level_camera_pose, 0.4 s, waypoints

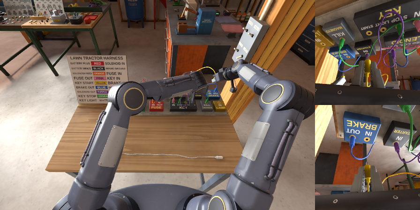R 358 546 680, -15 78 60, -96 2 -27, 11. L 216 543 578, 24 78 57, -91 -2 40, 11. Base. Head 0 49. Camera 692, 0 75 66, 100 0 0
R590636420485578560404502473011 L554636394524578557409498540011 B500500500 E500500

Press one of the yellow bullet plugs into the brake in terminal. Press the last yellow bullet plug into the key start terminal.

R589653420485577562403501475000 L554652395525577559408500539000 E499500
